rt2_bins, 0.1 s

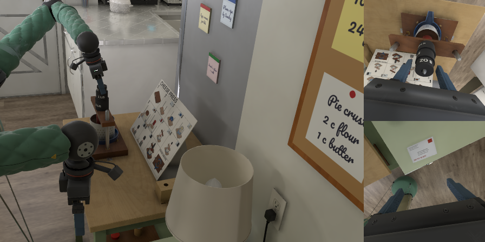R 497 -549 303, 0 0 -100, 0 -100 0, 110. L 537 245 276, 26 3 -97, -11 99 0, 61. Base. Camera 564 -1275 968, 19 86 -48, 98 -17 9

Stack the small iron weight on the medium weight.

0 128 128 128 128 128 128 0 128 128 137 128 128 128 113 128 128 128
